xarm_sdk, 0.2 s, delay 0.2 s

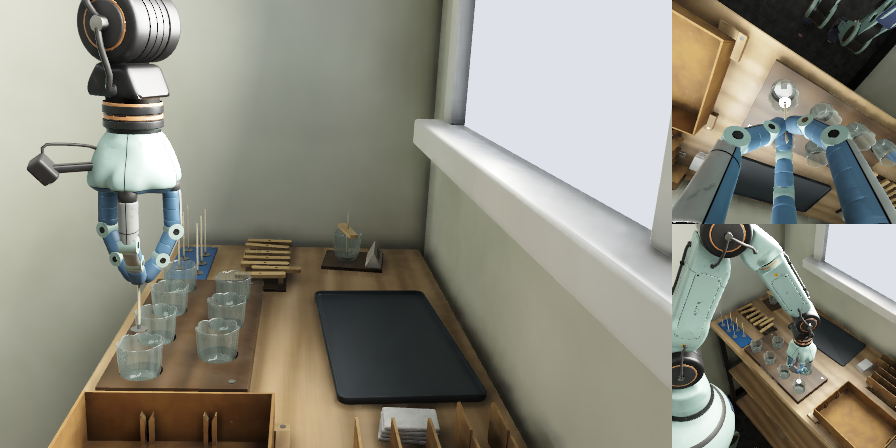R 313 -127 140, 0 0 -100, 0 100 0, 0, tips 0 -5 147, 8 5 147, -7 4 147. Base. Camera 475 -847 390, 6 96 -26, 100 -5 4
arm.set_servo_cartesian([313.3, -127.5, 140.4, -180.0, 0.0, -179.8])
arm.set_gripper_position(0)
arm.move_thumb(0.0, -5.1, 146.6)
arm.move_index(7.6, 4.9, 146.6)
arm.move_middle(-6.7, 3.9, 147.1)
base.move(0.0, 0.0, 0.0)

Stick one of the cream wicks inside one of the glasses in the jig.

arm.set_servo_cartesian([314.5, -130.0, 101.4, -179.9, 0.0, -179.9])
arm.move_thumb(0.0, -1.7, 144.6)
arm.move_index(1.6, 1.7, 143.4)
arm.move_middle(-0.5, 1.5, 144.3)
